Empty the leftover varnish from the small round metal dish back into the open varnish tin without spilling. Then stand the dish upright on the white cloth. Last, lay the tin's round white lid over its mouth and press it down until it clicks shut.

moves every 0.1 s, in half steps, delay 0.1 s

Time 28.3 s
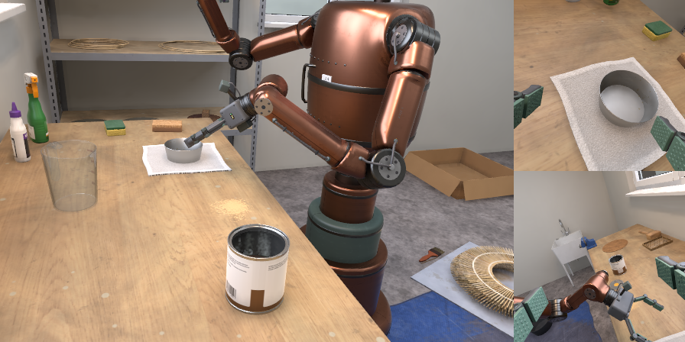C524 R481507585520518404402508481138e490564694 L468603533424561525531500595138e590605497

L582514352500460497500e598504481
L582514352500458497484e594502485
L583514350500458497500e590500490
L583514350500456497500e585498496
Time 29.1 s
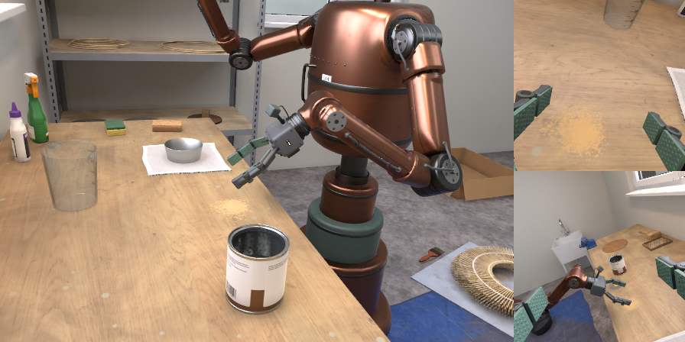C524 R481507585520518404402508481138e490564694 L496606482423563487482499598122e624605492

L585516351500462497500
L583516353498464499500
L580518363498468499500
L571518377498472499500
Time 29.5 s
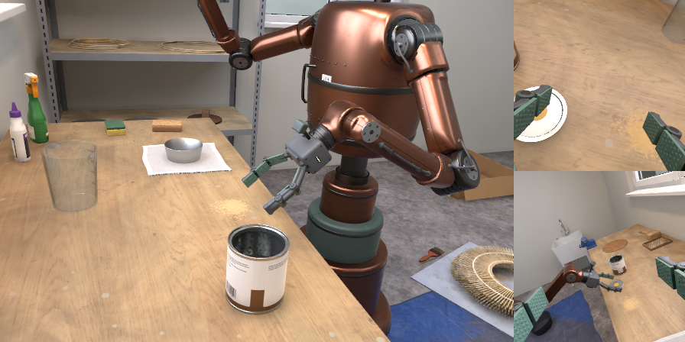C524 R481507585520518404402508481138e490564694 L510608457429563470461499592122e635603492

L556516403498480499500
L540514432500486497500
L521508463
L510504482498496499500
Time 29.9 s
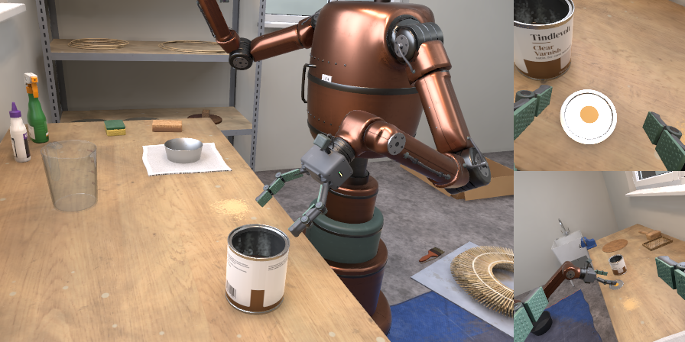C524 R481507585520518404402508481138e490564694 L520611441433564462450499587122e641601491

L504504495
hold
hold
hold
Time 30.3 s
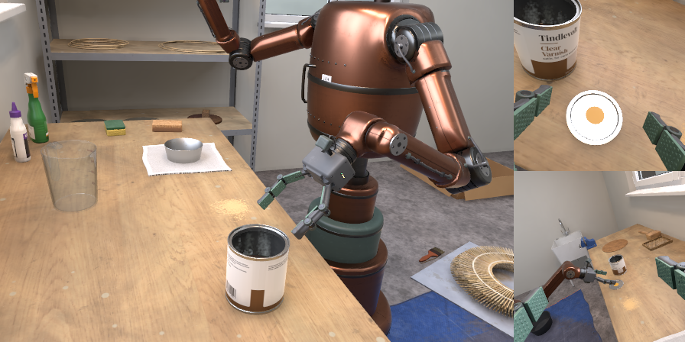C524 R481507585520518404402508481138e490564694 L520611440434564461449500586122e642601491

hold
L495514496
L490528494
L481550492
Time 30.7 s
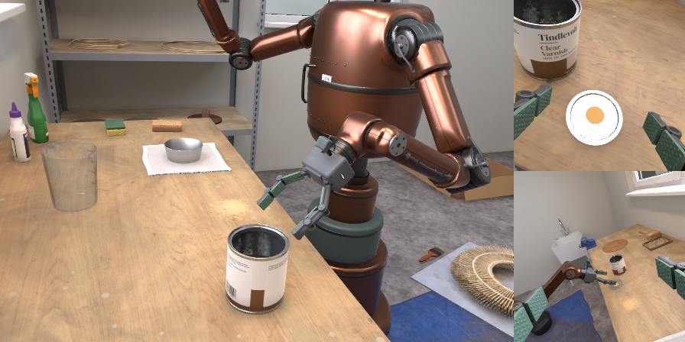C524 R481507585520518404402508481138e490564694 L520612440434564461449500586122e642601491

L478562489
L479558490
L485548490
L489536491
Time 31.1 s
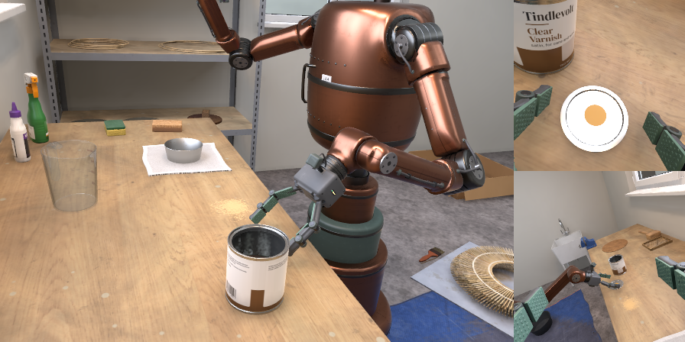C524 R481507585520519404402508482138e490564694 L516621438434564461449500586122e639603493

L492530494
hold
L500510497
hold
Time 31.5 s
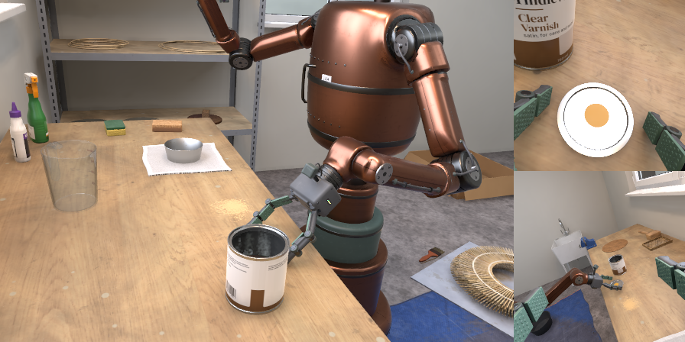C524 R481507585520519404402508481138e490564694 L515626437434564461450500586122e638604494

L501504498500500500468
hold
hold
hold
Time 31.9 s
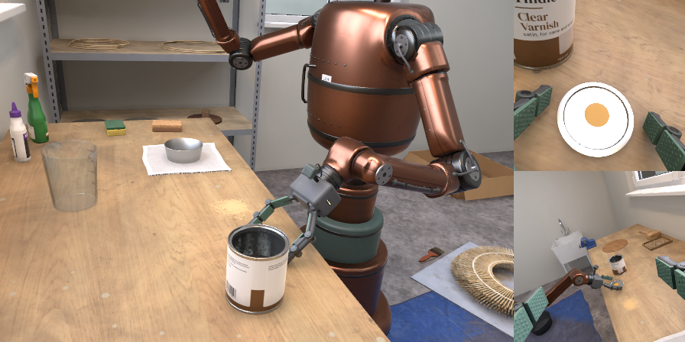C524 R481507585520519404402508481138e490564694 L515626437434564461449500586122e638604494

hold
hold
hold
hold
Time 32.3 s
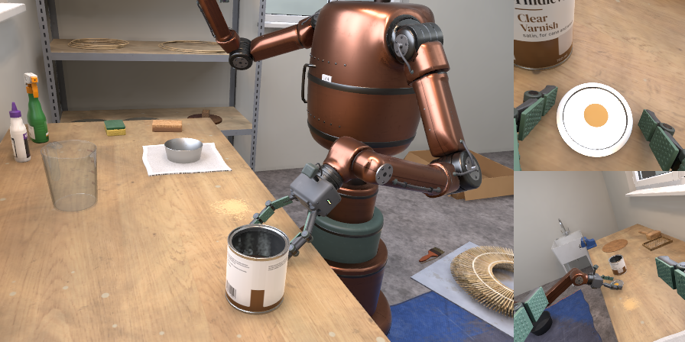C524 R481507585520518404402508481138e490564694 L515625438433564461450500586108e638604494

L501508496
hold
hold
hold
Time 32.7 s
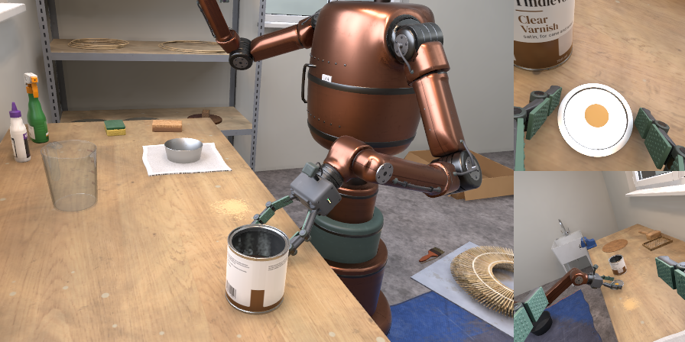C524 R481507585520518404402508481138e490564694 L515625438433564461450500586102e638604494

hold
hold
L501492496e493504502
L501472496
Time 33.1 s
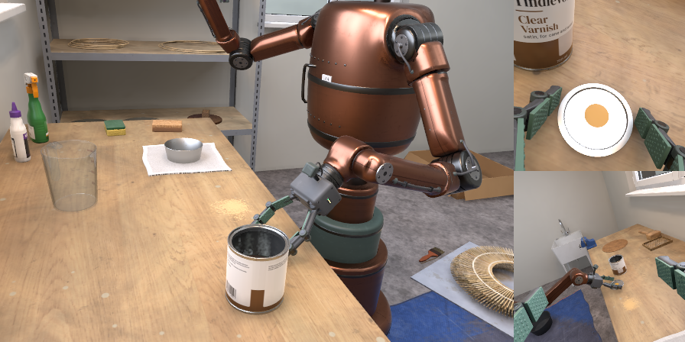C524 R481507585520518404402508481138e490564694 L515625438433564461450500586101e638604494

L500438497500498500500
L500410497500496500500
L501390496500494500500
L501382490502492501500
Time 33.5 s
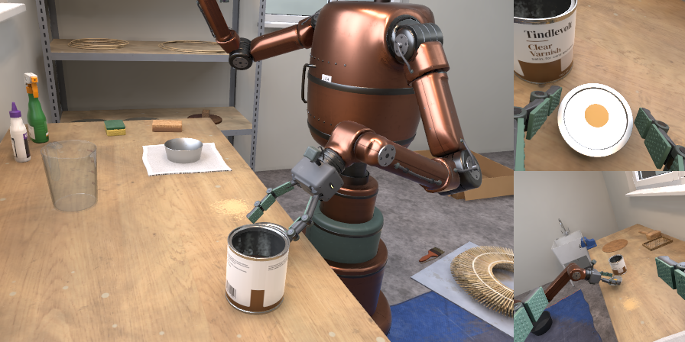C524 R481507585520518404402508481138e490564694 L515614437434564460448500586101e636603492

L503390481503492500500
L505402470500492500500
L505422454500494500500
L505442441500494500500e473470464
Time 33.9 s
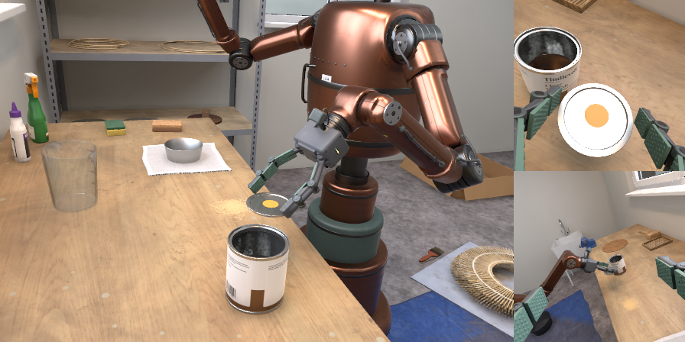C524 R481507585520518404402508481138e490564694 L515595434436564457444500583101e632597483

L507462427500494500500e475474471
L509480418500494500500
L508492426
L508500441499496502500
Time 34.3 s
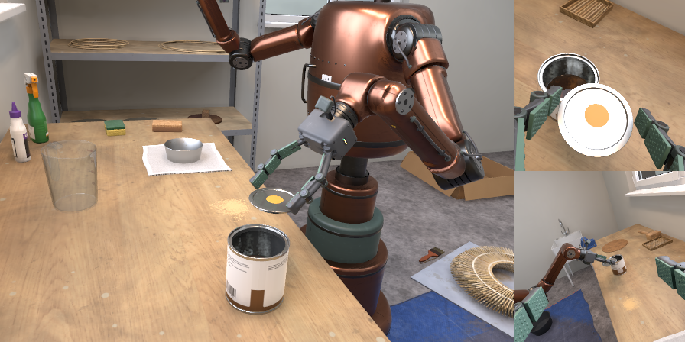C524 R481507585520518404402508482138e490564694 L516588422438564455442500581101e628592477

L504502464
hold
hold
hold
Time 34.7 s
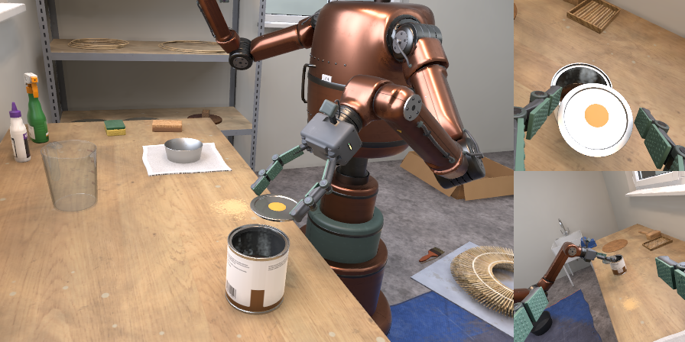C524 R481507585520519404402508481138e490564694 L517588416438564454440500580101e627590476

hold
L495506485
L486508470
L475510450
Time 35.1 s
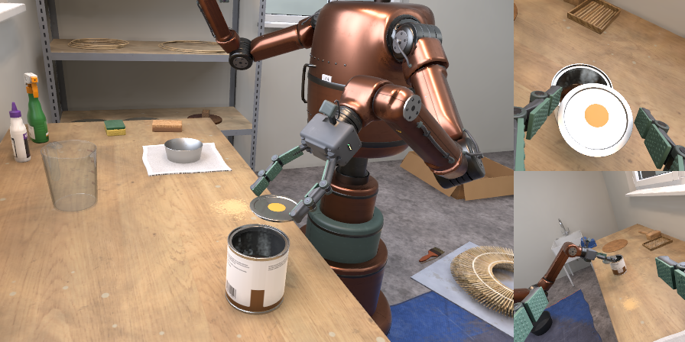C524 R481507585520518404402508481138e490564694 L516588415438564454440500580101e627590476

L469514437
L468518436500500500500
L473524443
L481528460
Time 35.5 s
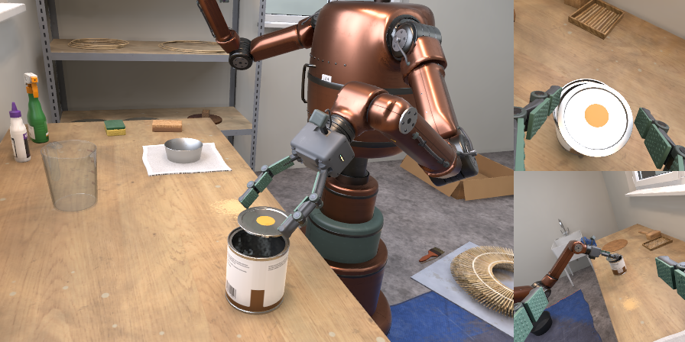C524 R481507585520519404402508482138e490564694 L511590405438564455441500580101e621587473

L490530475e482508506
L498528487
L498522493
L501514496
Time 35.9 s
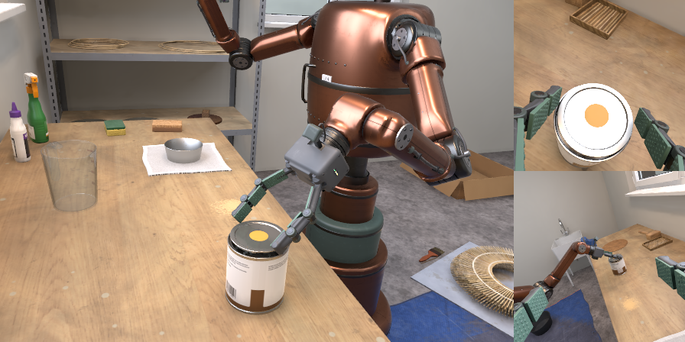C524 R481507585520519404402508481138e490564694 L509595401438564454441500580101e618588473

hold
hold
L501506498501500498514
hold
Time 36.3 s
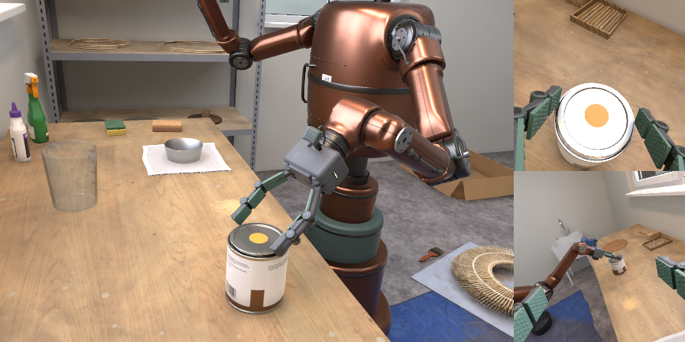C524 R481507585520518404402508481138e490564694 L509595401438564454440500580101e618588473

hold
hold
hold
hold
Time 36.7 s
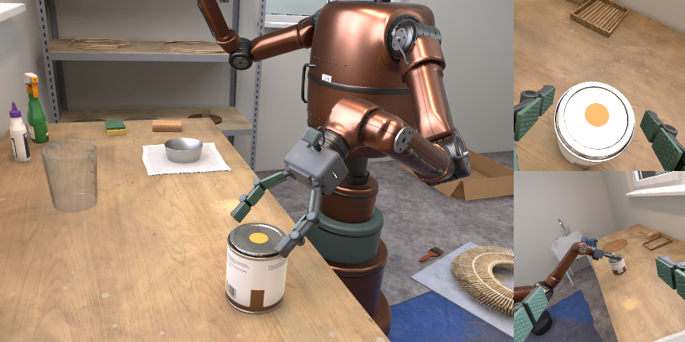C524 R481507585520518404402508481138e490564694 L509596401439564454440500580116e618588473

L500496497
L498484496
L500474497500500500460
L506474500500500500460
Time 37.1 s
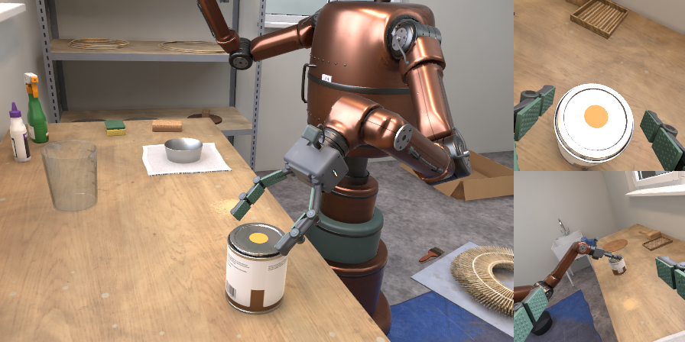C524 R481507585520519404402508481138e490564694 L509594401439564454440500580116e617588473

L509480502500500500460
L510490503500500500460
L509498502500500500460
L507504501500500500460
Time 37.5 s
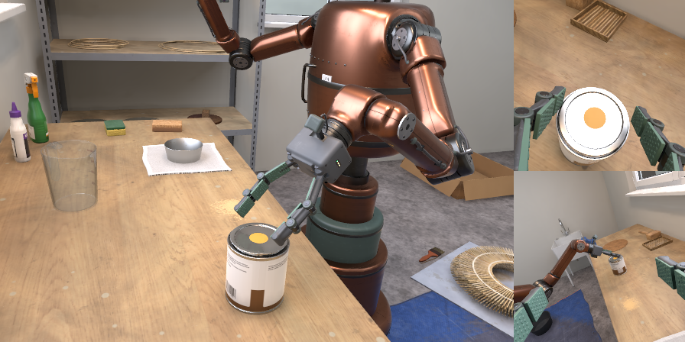C524 R481507585520518404402508481138e490564694 L510591401439564454440500580093e618586472

L504510501502500501468
L503516500
L501520498
L503524497
